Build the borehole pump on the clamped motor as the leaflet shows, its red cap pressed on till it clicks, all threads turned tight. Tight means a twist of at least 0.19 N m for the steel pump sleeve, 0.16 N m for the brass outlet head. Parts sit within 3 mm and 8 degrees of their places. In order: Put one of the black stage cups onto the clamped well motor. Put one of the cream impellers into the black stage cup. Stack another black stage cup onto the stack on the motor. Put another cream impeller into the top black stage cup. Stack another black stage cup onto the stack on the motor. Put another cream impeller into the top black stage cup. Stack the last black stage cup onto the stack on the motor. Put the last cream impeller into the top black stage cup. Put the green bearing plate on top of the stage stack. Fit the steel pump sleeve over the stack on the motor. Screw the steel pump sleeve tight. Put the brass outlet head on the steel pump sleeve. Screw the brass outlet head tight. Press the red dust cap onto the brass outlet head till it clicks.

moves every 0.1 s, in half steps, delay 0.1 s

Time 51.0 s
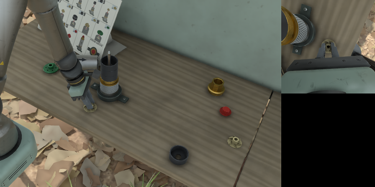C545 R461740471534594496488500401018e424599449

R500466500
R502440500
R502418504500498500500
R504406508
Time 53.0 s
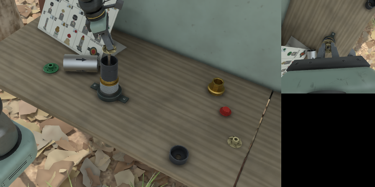C545 R479684492534594501505500400018e409588427

R498502500500504500500
R498506500500508500500
R498510500500510500500
R500520500
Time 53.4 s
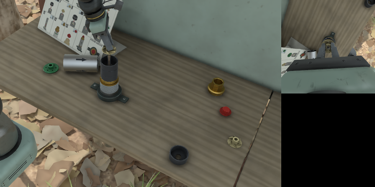C545 R478685492534594500500500400018e410589427

R500528500500502500500
R500540500
R500552500
R500566500
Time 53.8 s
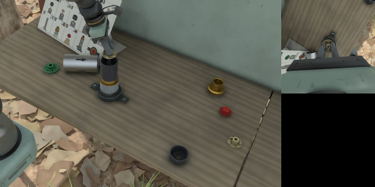C545 R478692492535594499498500400018e413590430

R500570500500500502500
R500560500
R500548500
R500532500
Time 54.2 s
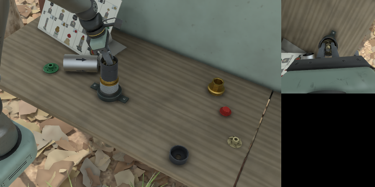C545 R478702492534594499498500400018e417591433

R500524500
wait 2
R500522500
R500518500
R500512500
R500506500
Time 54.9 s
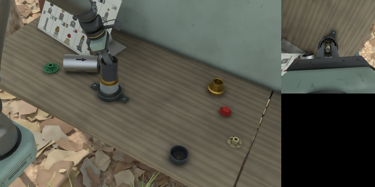C545 R478703492535594500498500400018e417592434

R500504500
R500500500
hold
hold
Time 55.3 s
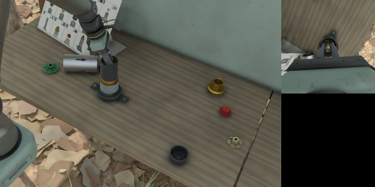C545 R478703492534594500498500400018e417592434

R500500500500500502510
R500500500500500502506
hold
hold
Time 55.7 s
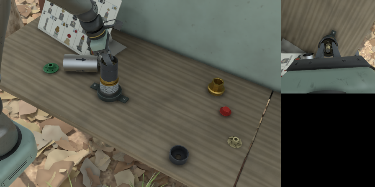C545 R478703492534594500498500400024e418592434

hold
hold
R498492500
R498482500
R508470496500504498500
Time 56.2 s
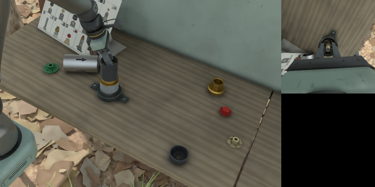C545 R478701492534594500498500400024e417592434

R524466491500506498500
R549470486500508498500
R571482479500512498540
R585494468500516496540
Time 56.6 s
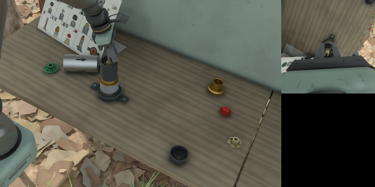C545 R486695490535594498493500400029e417591432

R588502458500518494540
R584510448498518494524
R575514441498518494500
R565518427500518494500
